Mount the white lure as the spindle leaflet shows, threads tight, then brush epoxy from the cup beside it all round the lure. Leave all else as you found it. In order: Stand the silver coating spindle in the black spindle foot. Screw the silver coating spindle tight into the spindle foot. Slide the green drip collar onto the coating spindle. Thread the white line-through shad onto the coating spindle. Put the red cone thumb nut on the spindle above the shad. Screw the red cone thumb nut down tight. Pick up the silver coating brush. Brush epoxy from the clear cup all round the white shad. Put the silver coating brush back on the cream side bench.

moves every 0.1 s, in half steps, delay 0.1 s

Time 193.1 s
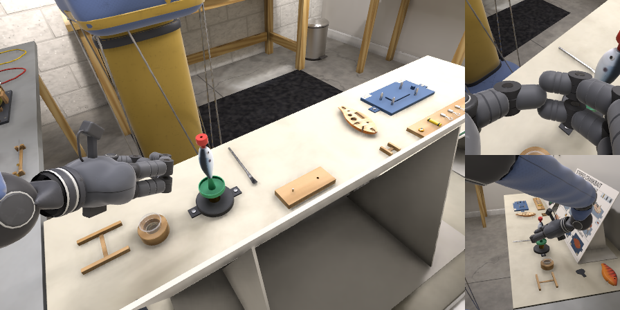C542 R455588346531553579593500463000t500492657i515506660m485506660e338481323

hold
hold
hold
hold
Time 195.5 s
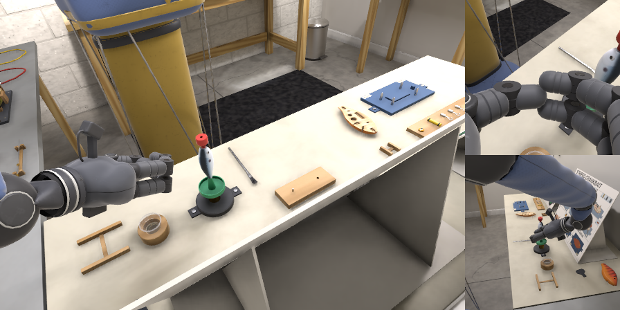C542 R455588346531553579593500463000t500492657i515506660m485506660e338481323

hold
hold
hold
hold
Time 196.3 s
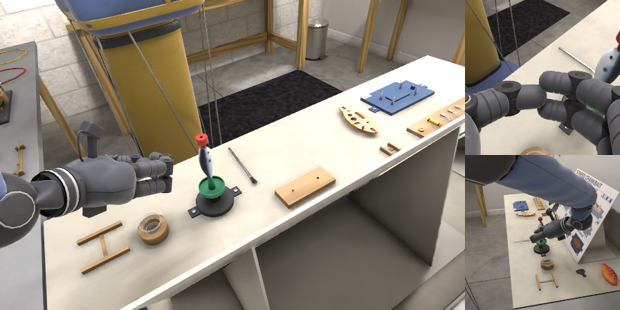C542 R455588346531553579593500463000t500492657i515506660m485506660e338481323

hold
hold
hold
hold
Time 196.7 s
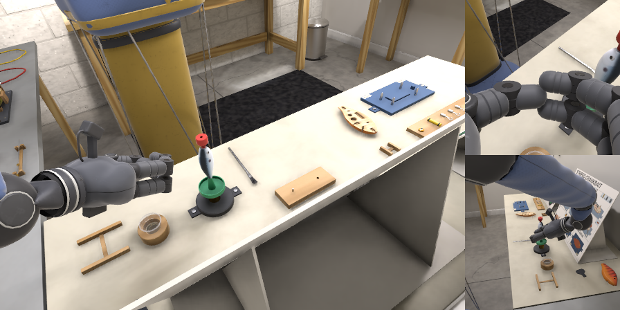C542 R455588346531553579593500463000t500492657i515506660m485506660e338481323

hold
hold
hold
hold
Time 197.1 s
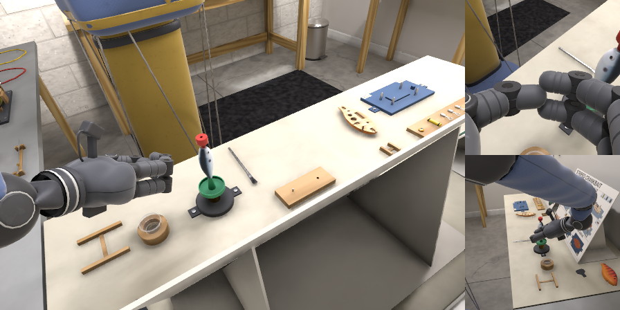C542 R455588346531553579593500463000t500492657i515506660m485506660e338481323

hold
hold
hold
hold
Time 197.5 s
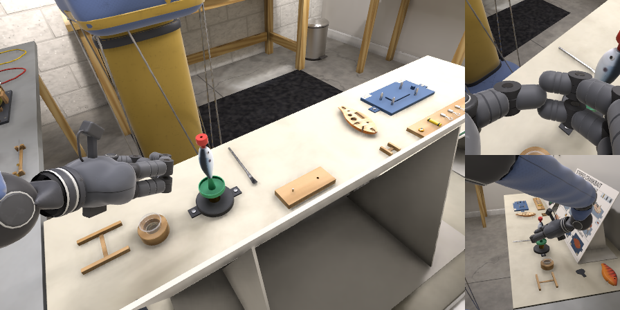C542 R455588346531553579593500463000t500492657i515506660m485506660e338481323

hold
hold
hold
hold
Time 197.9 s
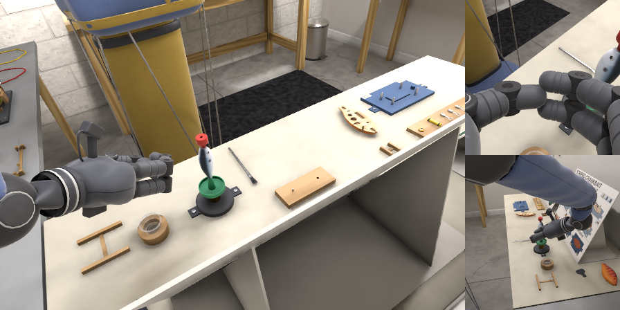C542 R455588346531553579593500463000t500492657i515506660m485506660e338481323

hold
hold
hold
hold
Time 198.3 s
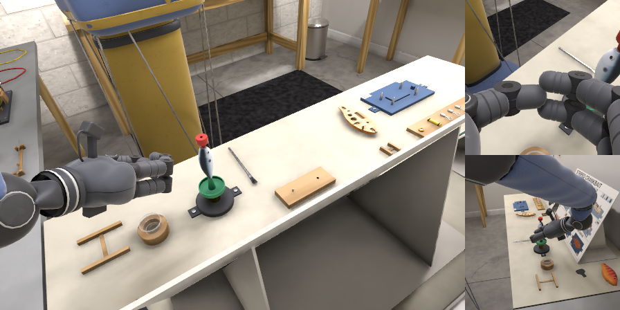C542 R455588346531553579593500463000t500492657i515506660m485506660e338481323

hold
hold
hold
hold
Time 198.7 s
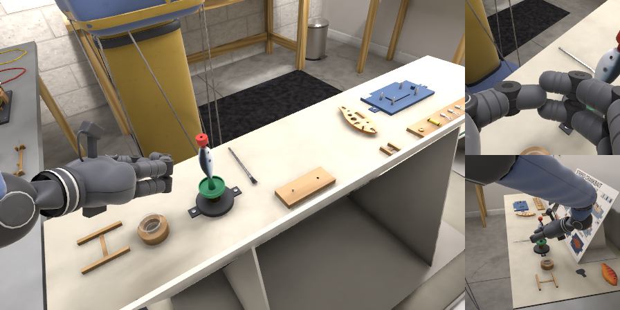C542 R455588346531553579593500463000t500492657i515506660m485506660e338481323

hold
hold
hold
hold
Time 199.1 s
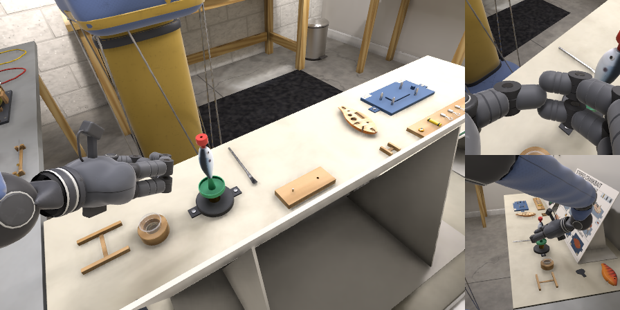C542 R455588346531553579593500463000t500492657i515506660m485506660e338481323

hold
hold
hold
hold
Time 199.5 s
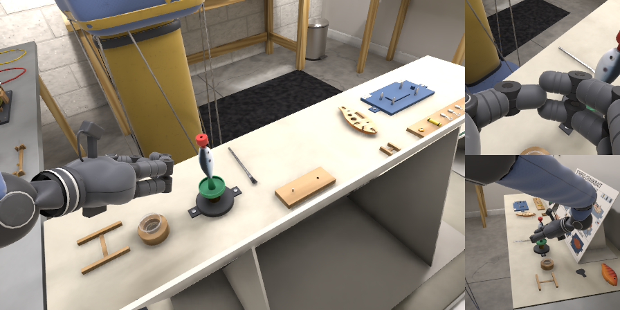C542 R455588346531553579593500463000t500492657i515506660m485506660e338481323

hold
hold
hold
hold
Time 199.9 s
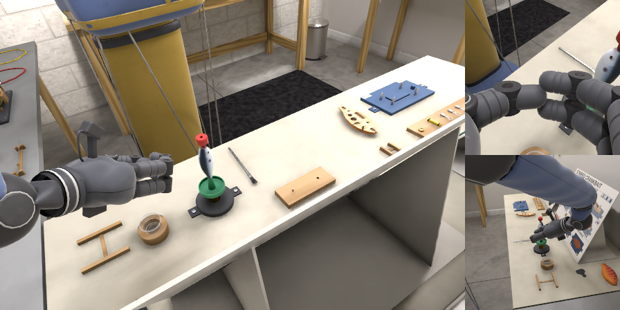C542 R455588346531553579593500463000t500492657i515506660m485506660e338481323

hold
hold
R497500528490492503500
R492504554479484508500t500497501i500502500m500502500
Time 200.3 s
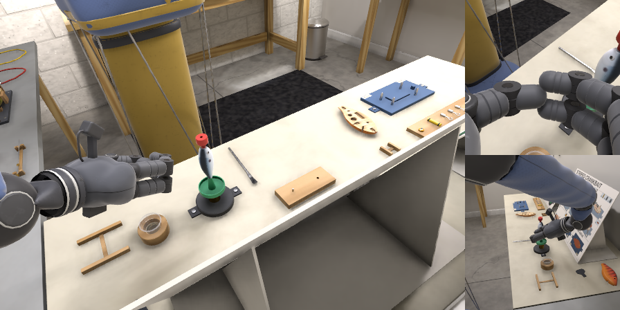C542 R455588346531554578593500463000t500492657i515506660m485506660e338481323

R493508585470474511500t500491501i500508500m500508500
R494514605462468511500t500488501i500512500m500512500e549456488
R506520619455462509500t500490500i500511500m500511500e574456483
R523524618452460507500t500494500e604468479
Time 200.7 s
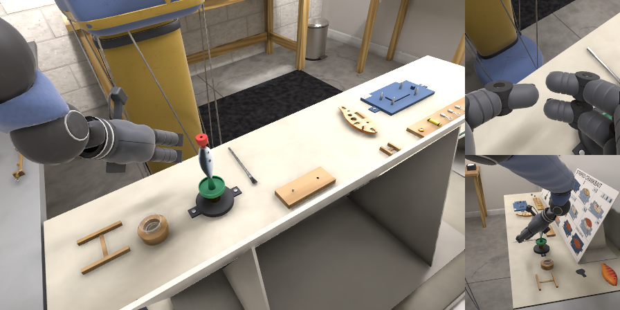C542 R453592365512573567598500483009t500483658i515514660m485514660e343474321

R552528602451460503500e628514481
R579532582450460500500e645562484
R595530548453464497500i500501500m500501500e656550493
R600522522457466494500
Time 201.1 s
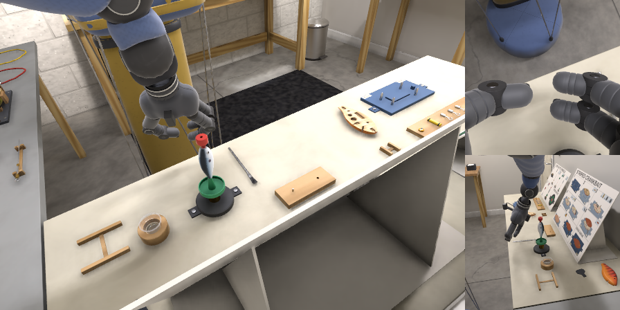C542 R464599384496592539599500512018t500479658i515519660m485519660e370476318

R601516503458468491500
R599516491459468489500
R585512484466472489500
R562510485474480491500e573486517
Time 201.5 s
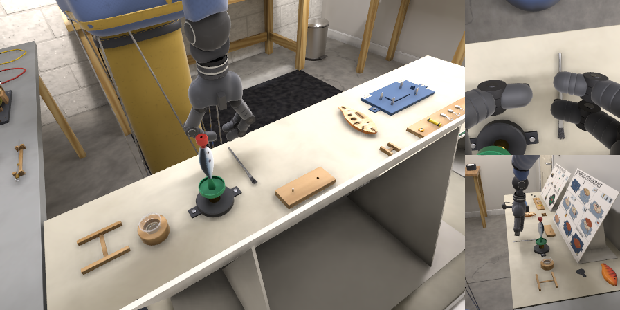C542 R485604382496599510594500535019t500479658i515520660m485520660e403476320

R536504488483488492500
R513500494
R502498499
hold
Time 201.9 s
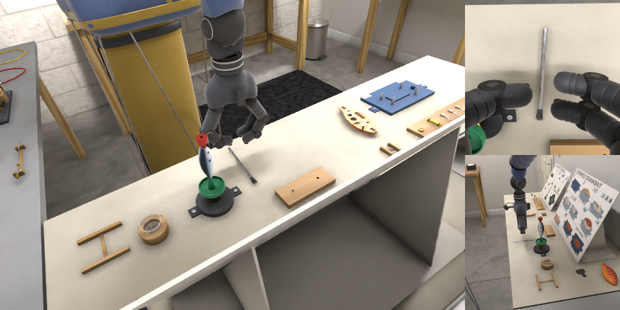C542 R492605380500600500590500543019t500479658i515520660m485520660e414473323

hold
R501512504
R499534504
R499548504500498500500
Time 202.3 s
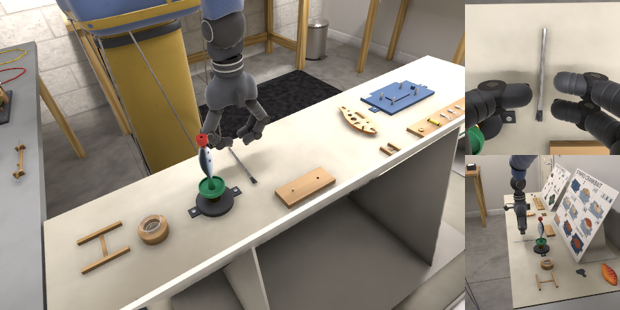C542 R492607380500600500591500543019t500479658i515520660m485520660e414474323

R499552504
R499546502498498501500
R497536505e505526503
R501524504e500516500
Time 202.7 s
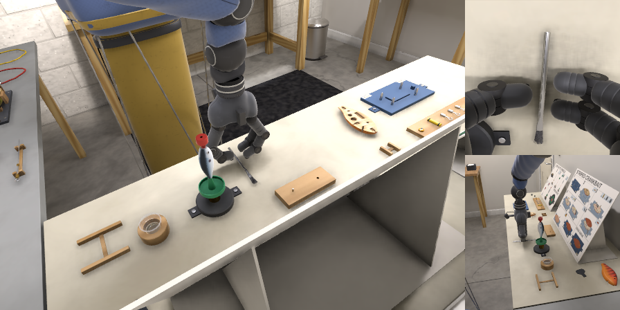C542 R492617380500600500590500544019t500479658i515520660m485520660e415483323

R501518502e498516501
R499514502e496514499
Re496506499
hold
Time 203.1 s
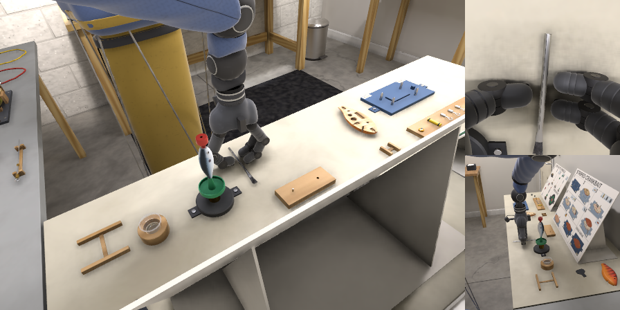C542 R492622380500600499590501544019t500479658i515520660m485520660e416486324

hold
Rt500501500i500499500m500499500
R501500502t500505500i500495500m500495500
Rt500505500
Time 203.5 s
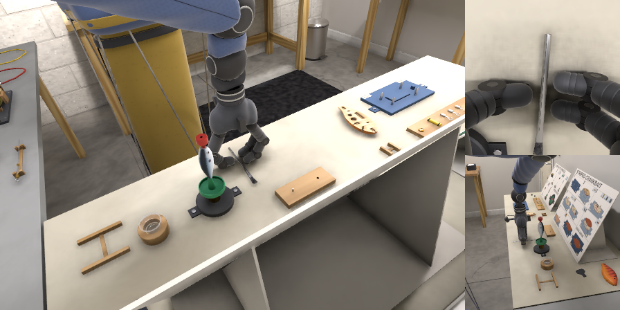C542 R492622380500600499590500544018t500479658i515519660m485519660e416486324

Rt500504500i500495500m500495500
Rt500503500i500496500m500495500
Rt500503500i500496500m500495500
Rt500503500i500496500m500495500
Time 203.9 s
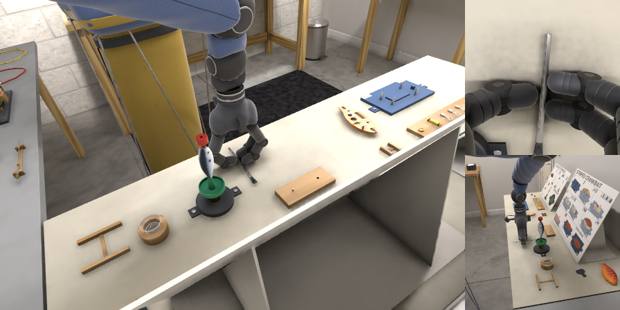C542 R492622380500600499590500544006t500484658i515513659m485513660e416486324

Rt500504500i500496500m500495500
Rt500504500i500496500
Rt500499500i500501500m500501500
Rt500501499i500499499m500499499
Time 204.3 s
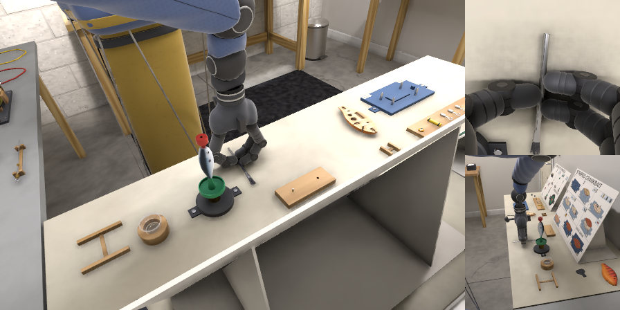C542 R492622380500600499590500544000t500487659i515510660m485509660e416486324

Rt500502498m500498498
hold
Rm500498499
R501492504i500498500
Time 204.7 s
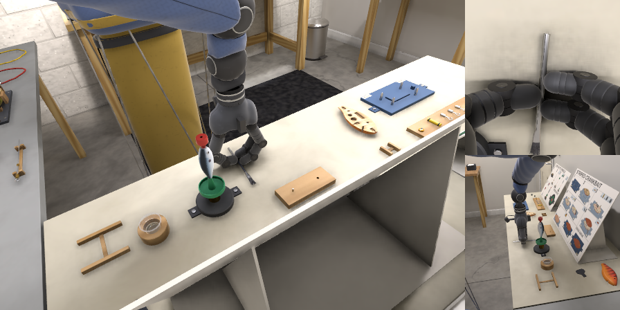C542 R492622380500600499590500544000t500487658i515510659m485509659e416486324

R501482504
R501474502
R495472504502502501500
R480460510510508506500
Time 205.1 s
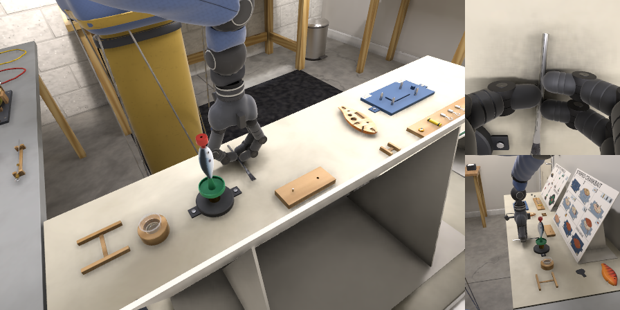C542 R492619380500600500590500543000t500487658i515509660m485509659e415484323

R460448513519516507500e444478485
R434436517530528510500e404478477
R412432519541534513500e368480475
R404434513544536510500
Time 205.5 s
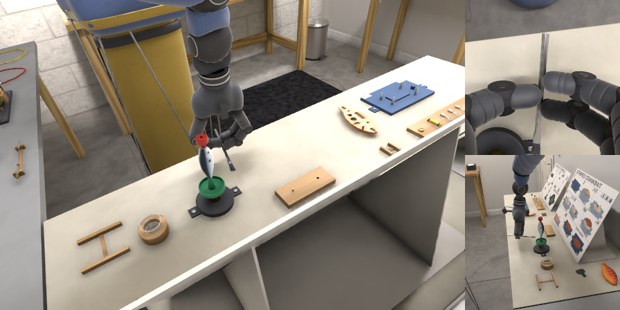C542 R483609383496599512594500533000t500487658i515509660m485509659e404479320

R405444504542534509500e340490487
R413454485541532507500
R423462462541530505500
R430472443542530501500e346516514
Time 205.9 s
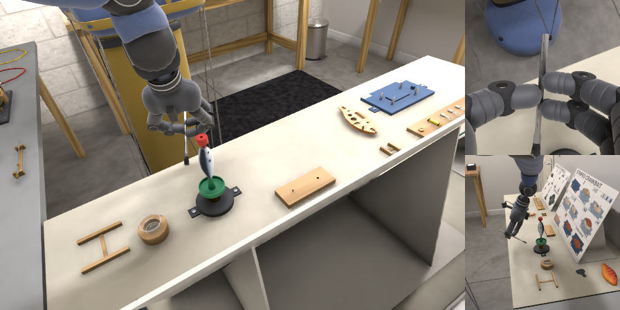C542 R461596383498589545600500506000t500487658i515509660m485509659e371477318

R446478413545534498500i500498499m500498500e365516521
R469482388546538495500
R491482380546538493500
R506484388541534491500t500503499
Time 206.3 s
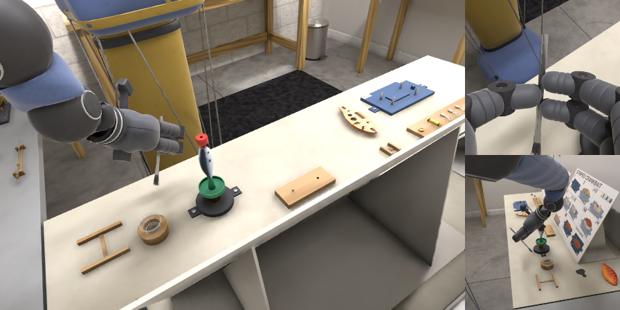C542 R452591363514571569598500480000t500487658i515509659m485508660e342480322

R513486413531526491500
R510488441523520492500
R507492473
R502496493504504499500
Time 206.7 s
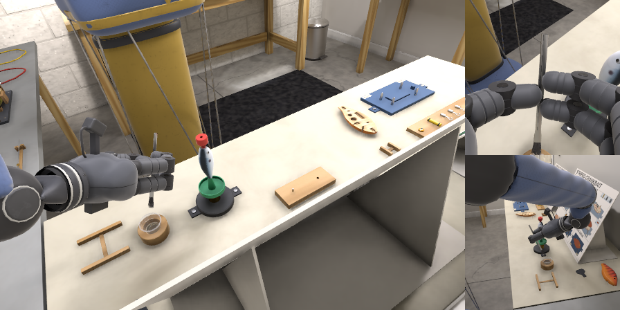C542 R454588348529555578594500465000t500488658i515509660m485508660e336488324

hold
hold
R500514500i500498499m500497499e508504500
R497530497t500506497i500496497m500495497e515508496
